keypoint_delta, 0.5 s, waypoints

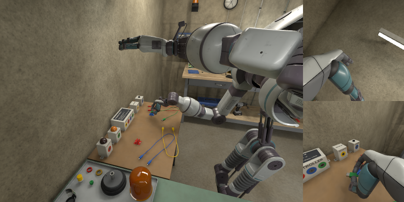R 6 742 1126, -51 85 -14, -24 1 97, 2, tips 25 41 132, 28 72 135, 9 56 78. L -77 121 757, -60 25 76, 80 20 57, 119, tips 21 14 152, 30 -130 154, 6 -130 154. Base. Camera 803, 0 49 87, 100 1 0

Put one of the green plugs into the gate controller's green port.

R430512445490501554505500546t502516492i502484490m500500500 L500500500500500499500500500 B500500500
